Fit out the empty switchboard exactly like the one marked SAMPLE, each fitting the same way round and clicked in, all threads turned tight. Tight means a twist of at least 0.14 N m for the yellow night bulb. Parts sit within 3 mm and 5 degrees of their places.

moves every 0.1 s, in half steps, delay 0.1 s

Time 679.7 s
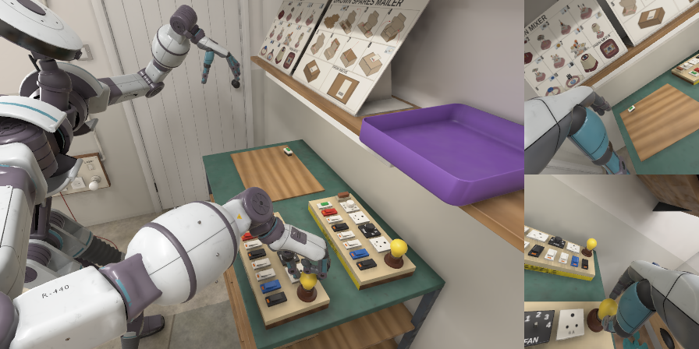C534 R524651362512599498597488478021t521530653i524587655m508556587e418579283 L452581557499600500404499471119t522514652i530370654m506370654e355596604

Rt498495500i502504500
R500502500t490498500i510501500
Rt482505500i518495500
Rt479510500i520490500
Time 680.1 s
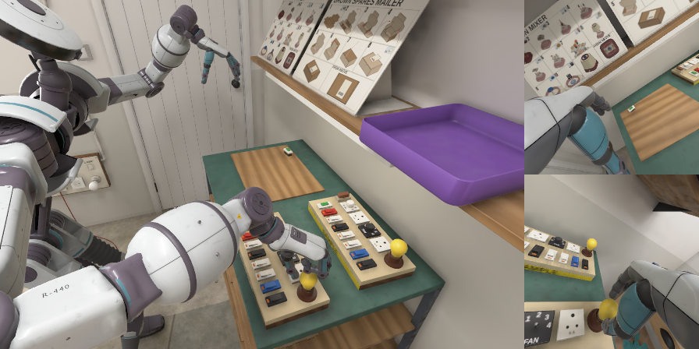C534 R524651362512599498597488478028t516525653i529590655m508556587e418579283 L452581557499600500404499471119t522514652i530370654m506370654e355596604

Rt485512499i514489499
Rt495510499i505491499
Rt503510500i497492499
Rt506509500i494492499
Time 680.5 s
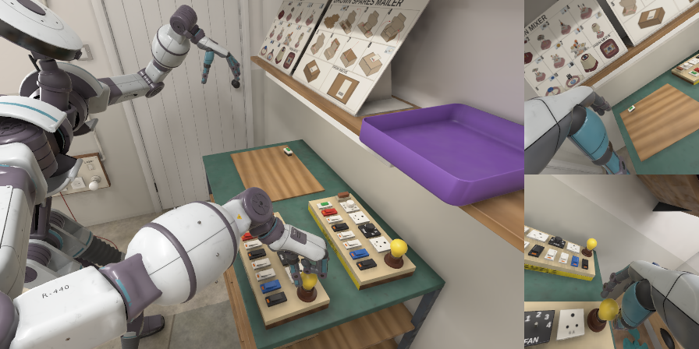C534 R524651362512599498597488478010t498537653i547579655m508556587e418579283 L452581557499600500404499471119t522514652i530370654m506370654e355596604

Rt507505500i495495499
Rt507503500i495497499
Rt509501500i495498499
Rt511501500i493499499
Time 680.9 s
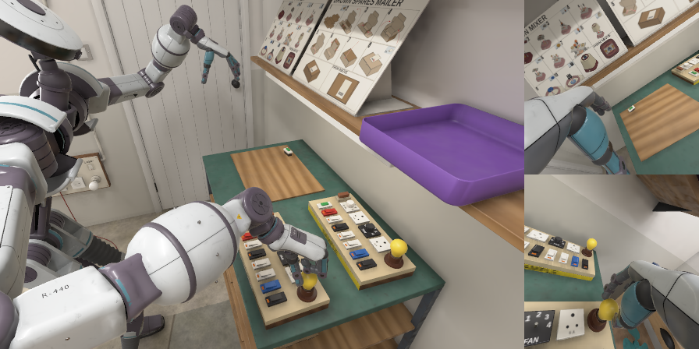C534 R524651362512599498597488478008t501538653i542577655m508556587e418579283 L452581557499600500404499471119t522514652i530370654m506370654e355596604

Rt513501499i491499498
Rt514502499i489498498
Rt514503499i489497498
Rt513505499i491495499
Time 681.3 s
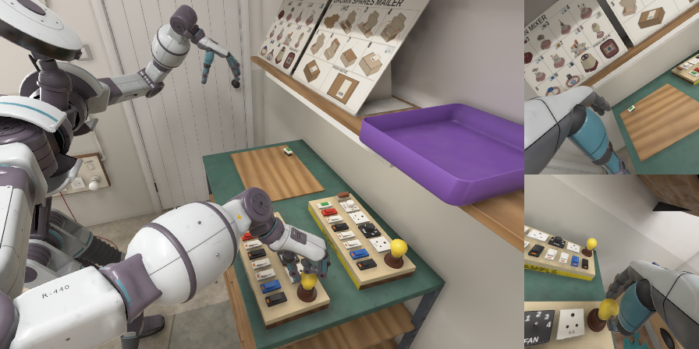C534 R524651362512599498597488478019t512531653i532585655m508556587e418579283 L452581557499600500404499471119t522514652i530370654m506370654e355596604

Rt510506499i493494499
Rt505499500i496501500
Rt502496500i498504500
Rt500495500i500504500
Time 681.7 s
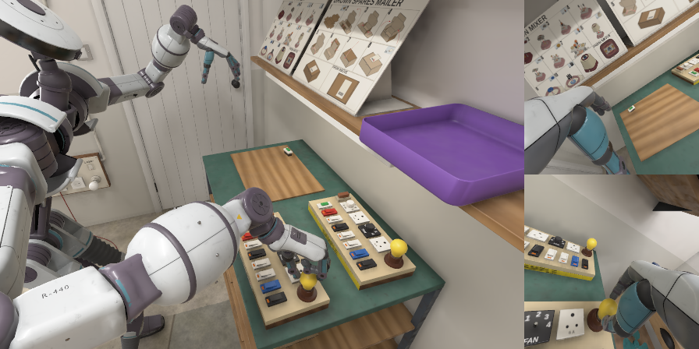C534 R524651362512599498597488478023t521529653i523588655m508556587e418579282 L452581557499600500404499471119t522514652i530370654m506370654e355596604

Rt494497500i507502500
Rt485502500i515497500
Rt479508499i520492499
Rt481511499i517490499
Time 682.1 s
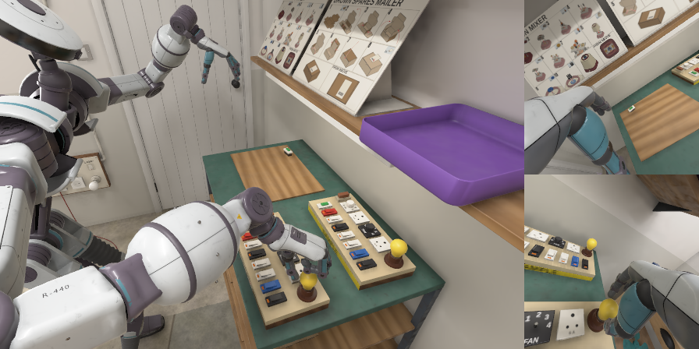C534 R524651362512599498597488478025t511527653i534589655m508556587e418579283 L452581557499600500404499471119t522514652i530370654m506370654e355596604

Rt491511499i509490499
Rt500510500i500491499
Rt506509500i495491499
Rt508505501
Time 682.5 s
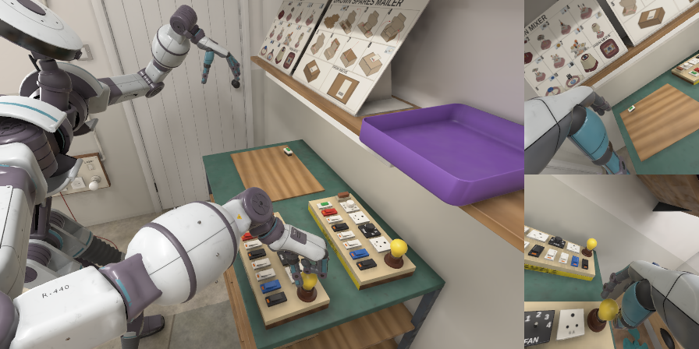C534 R524651362512599498597488478007t499539652i545576654m508556587e418579283 L452581557499600500404499471119t522514652i530370654m506370654e355596604

Ri496497500
Rt508502500i495498499
Rt510501500i493499499
Rt512500499i491500498
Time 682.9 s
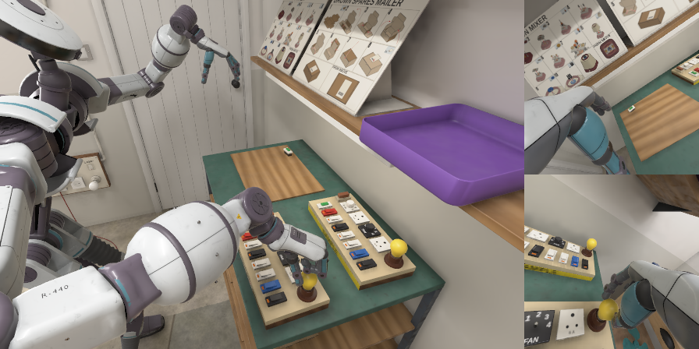C534 R524651362512599498597488478008t502539653i542577655m508556587e417579282 L452581557499600500404499471119t522514652i530370654m506370654e355596604

Rt514501499i490499498
Rt514502499i489498499
Rt513504499i490496499
Rt511505499i492495499
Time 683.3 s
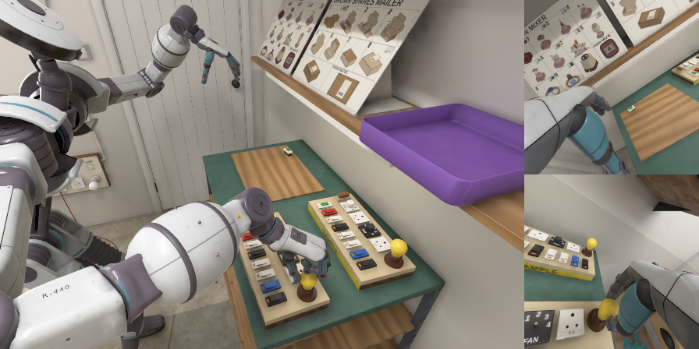C534 R524651362512599498597488478019t514531653i529585655m508556587e418579283 L452581557499600500404499471119t522514652i530370654m506370654e355596604

Rt507499500i495500500
Rt504497500i498503500
Rt502495500i500504500
Rt497496500i503503500
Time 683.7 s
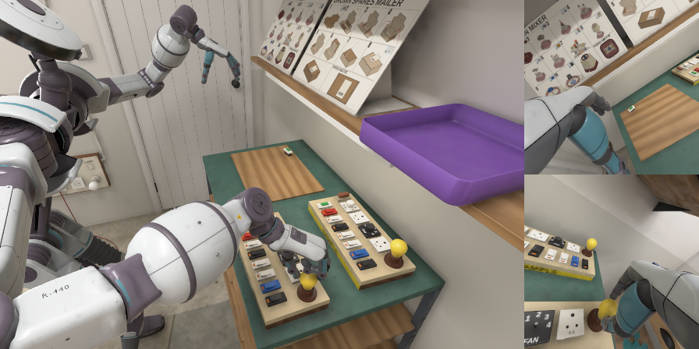C534 R524651362512599498597488478024t522528653i523588655m508556587e418579283 L452581557499600500404499471119t522514652i530370654m506370654e355596604

R500502500t488499500i511500500
Rt480506500i519494500
Rt479511499i520490499
Rt487511499i512490499
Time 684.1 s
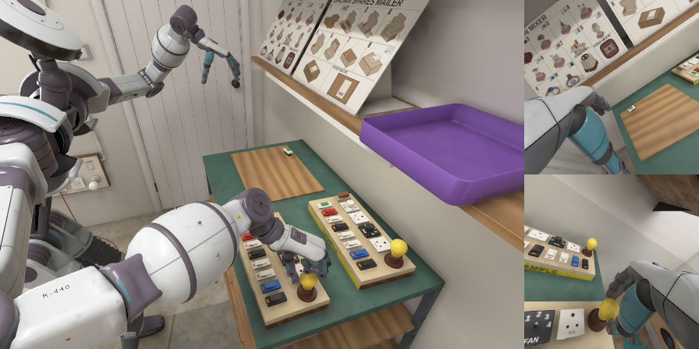C534 R524652362512599498597488478025t511527653i535589655m508556587e418580283 L452581557499600500404499471119t522514652i530370654m506370654e355596604

Rt497510500i503491499
Rt504509500i496491499
Rt506509500i494492499
Rt507504500i496496499
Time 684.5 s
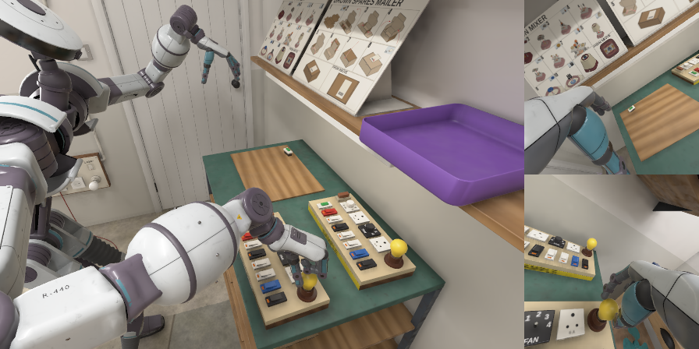C534 R524652362512599498597488478007t499539653i545576654m508556587e418580283 L452581557499600500404499471119t522514652i530370654m506370654e355596604

Rt507503500i495497499
Rt509501500i494499499
Rt511501500i492499499
Rt513501499i491499498
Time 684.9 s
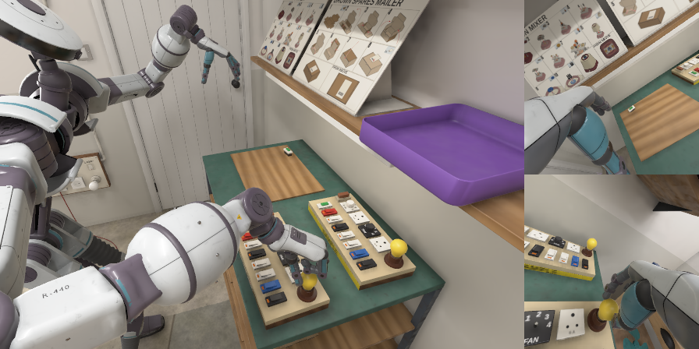C534 R524652362512599498597488478011t503536653i540579655m508556587e418579283 L452581557499600500404499471119t522514652i530370654m506370654e355596604

Rt514502499i490498498
Rt514503499i490497499
Rt514504499i491496499
R500500500t512505499i493495499
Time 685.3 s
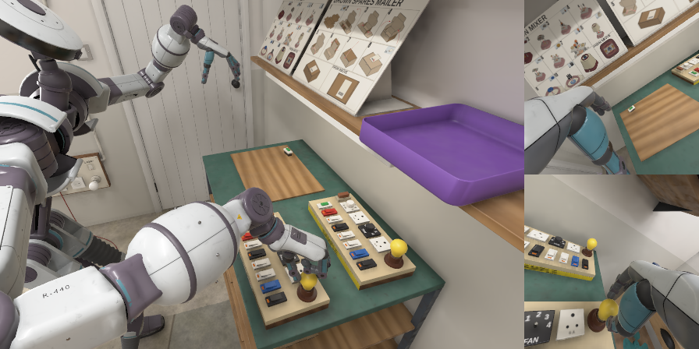C534 R524651362512599498597488478019t514531653i528585655m508556587e418579283 L452581557499600500404499471119t522514652i530370654m506370654e355596604

Rt507497500i496502500
R500502498500502500500t504494500i498505500
Rt500495500i500505500
Rt492498500i508502500
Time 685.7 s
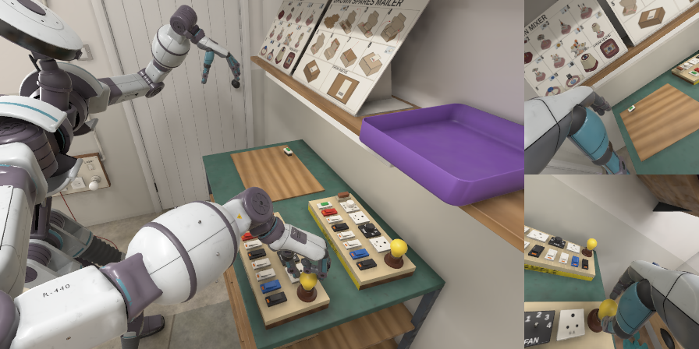C534 R524652362512599498597488478025t522527653i523589655m508556587e418579283 L452581557499600500404499471119t522514652i530370654m506370654e355596604

Rt483503500i517497500
Rt478509500i520491500
Rt483511500i515489500
Rt493511500i506490499
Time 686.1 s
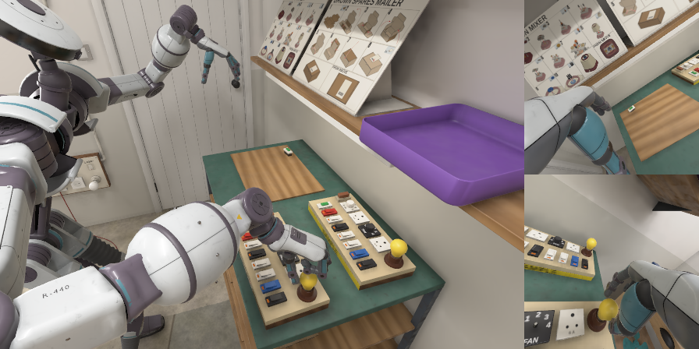C534 R524652362512599498597488478020t502530653i542585655m508556587e418580283 L452581557499600500404499471119t522514652i530370654m506370654e355596604

Rt502510500i498491499
Rt507509500i495492499
Rt507505500
Rt507503500i496497499
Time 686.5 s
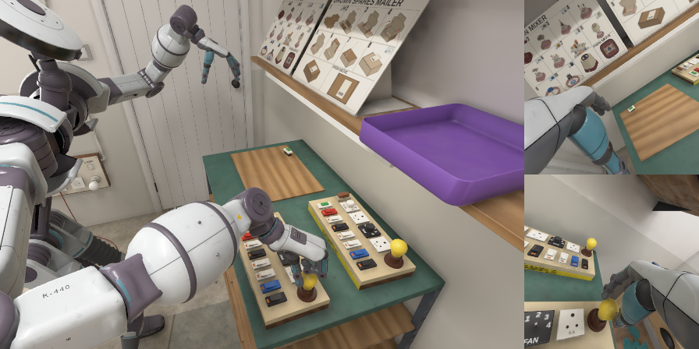C534 R524652362512599498597488478006t500540653i544576655m508556587e418580283 L452581557499600500404499471119t522514652i530370654m506370654e355596604

Rt508502500i494498499
Rt511501500i493499499
Rt513500500i491500499
Rt515500499i490500498
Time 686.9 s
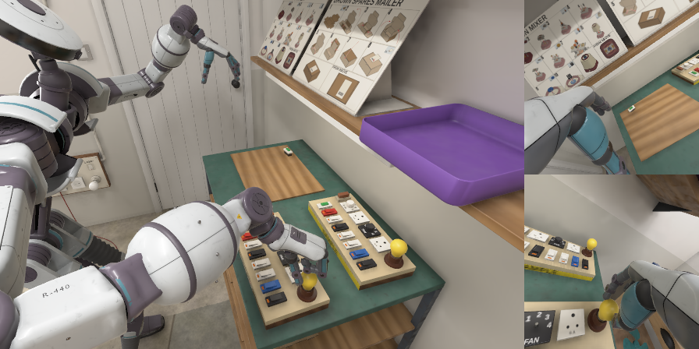C534 R524651362512599498597488478010t503537652i539579655m508556587e418579283 L452581557499600500404499471119t522514652i530370654m506370654e355596604

Rt516501499i489499498
Rt516502499i491497498
Rt513504500i492496499
R500504500t508504499
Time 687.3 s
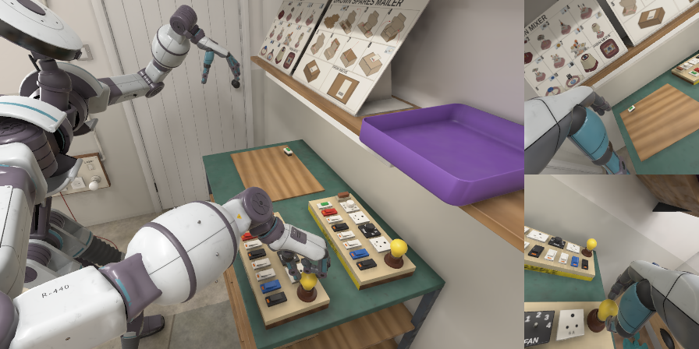C534 R524651362512599498597488478019t516531652i527585655m508556587e418579283 L452581557499600500404499471119t522514652i530370654m506370654e355596604

Rt506500500i498499500
Rt505495500i499504500
Rt504494500i499505500
hold
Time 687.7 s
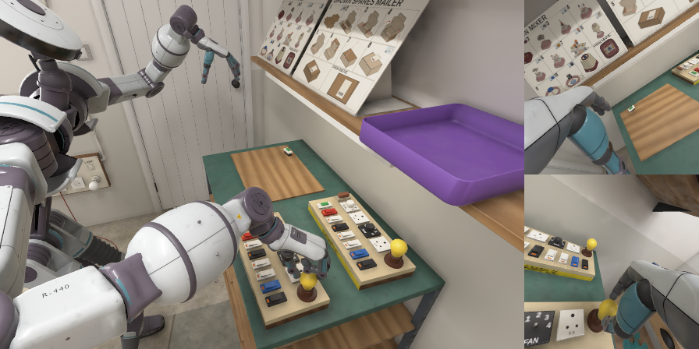C534 R524651362512599498597488478022t521529652i523587655m508556587e418579283 L452581557499600500404499471119t522514652i530370654m506370654e355596604

hold
Ri500501500
hold
Rm500500501
Rt499500501i499500500m500498505
Rm500499505
Rt499500501i500498500m500499504
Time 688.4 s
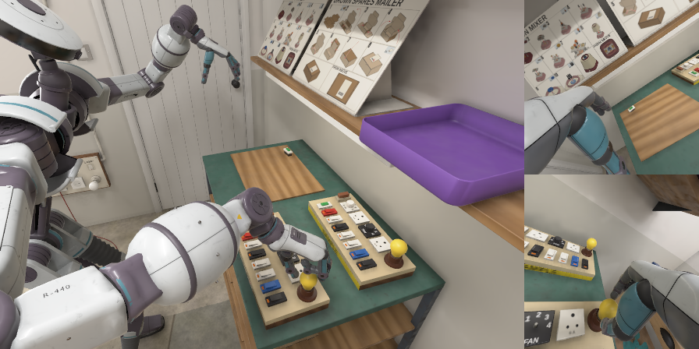C534 R524652362512599498597488478028t522524652i522591655m508555588e418580283 L452581557499600500404499471119t522514652i530370654m506370654e355596604

R500506500t500503500i501495500m500500502
R498510500t500505500i501495500
R498508500i500495500
Rt500504500i499500500
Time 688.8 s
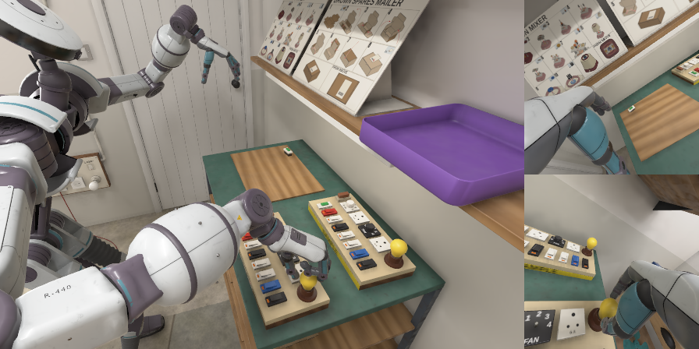C534 R524652362512599498597488478025t522526653i523589655m508554592e418580283 L452581557499600500404499471119t522514652i530370654m506370654e355596604

R498504500500504500500t500502499i500495499
R500504500500512500500t501510498i502487497m500500497
R500502500500514500500t501517496i503479495m500499496
R500502500498514500500t502519496i503478495
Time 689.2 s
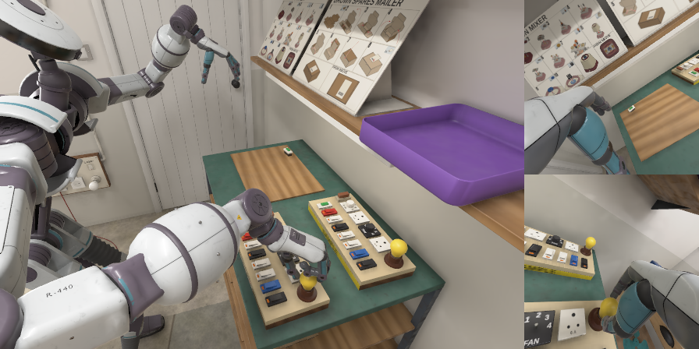C534 R524653362513599498596487474022t521529653i522588655m508554592e419580283 L452581557499600500404499471119t522514652i530370654m506370654e355596604

R498502500498516502500t503520496m500500496
R498502500500516502500m500500496
R498502500500512500500m500500496
R498502498500508500500m500500496
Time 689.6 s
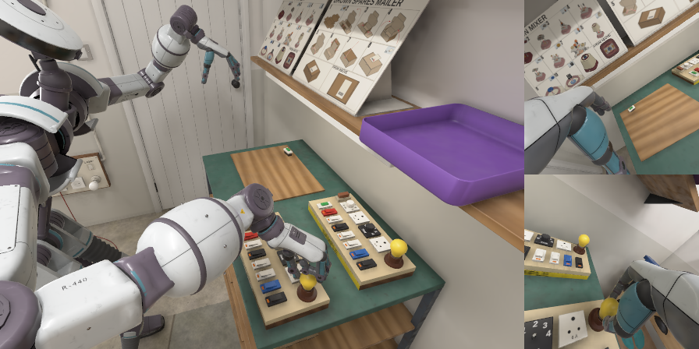C534 R524653362512599496592488464020t519530653i523587655m509554587e422580285 L452581557499600500404499471119t522514652i530370654m506370654e355596604

R498502498500506500500t505518496i502480495m500500496
R498502498500506502500
R498502498498506502500t506517496i502481495m500501497
R498502498498506500500
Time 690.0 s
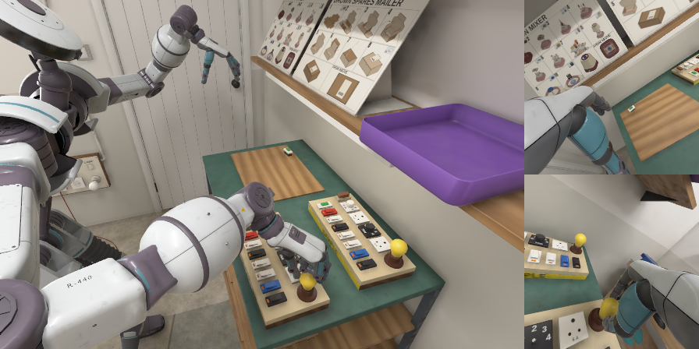C534 R524653362512599496591487460020t519530653i523587655m509554582e423581286 L452581557499600500404499471119t522514652i530370654m506370654e355596604

R498502498500508500500i502482496m500501498
Ri502481495m500501498
R498502498500506500500
R498502498500508500500
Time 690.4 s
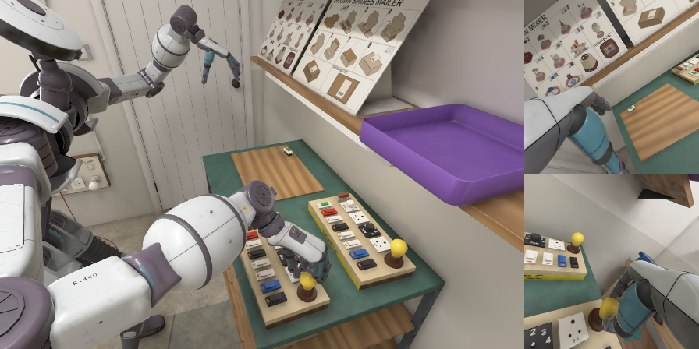C534 R524653362512599495589487457021t519530653i523587655m509555579e424581286 L452581557499600500404499471119t522514652i530370654m506370654e355596604

R500500500500500500500
Rt507518496
hold
hold
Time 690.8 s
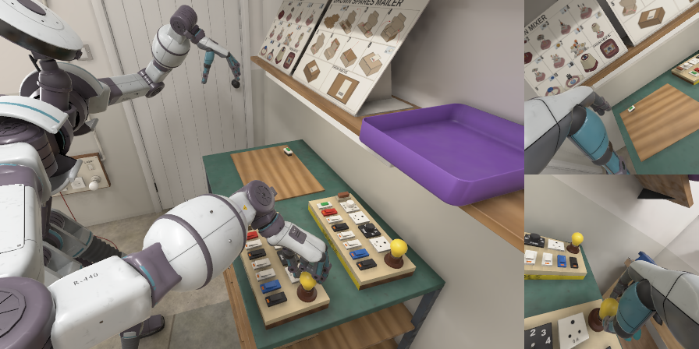C534 R524653362512599495589487457022t520529653i523587655m509556578e424581287 L452581557499600500404499471119t522514652i530370654m506370654e355596604

hold
Rt505515497i501485497
R498498500t502506499i501494499
R498496500t500499500i500501500
hold
R500496500t500499500
R502494502t500499500i500500499
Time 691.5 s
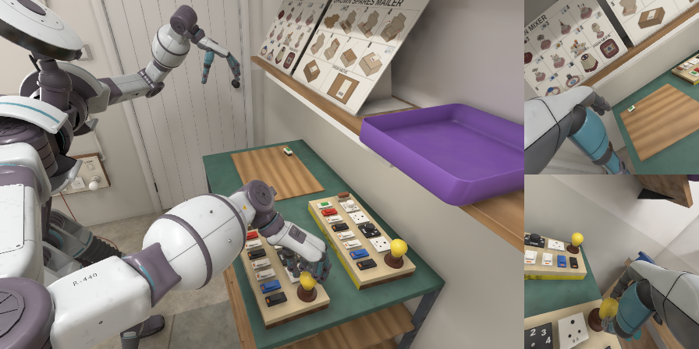C534 R524653362512599495589487457024t520528653i523589655m509556578e424581286 L452581557499600500404499471119t522514652i530370654m506370654e355596604

R506496510t500497500i499502500
R509500520t501494500i499506500m500499504
R515502532t501491500i499509500m500499507
R519500538t501489500i499511500m500500507
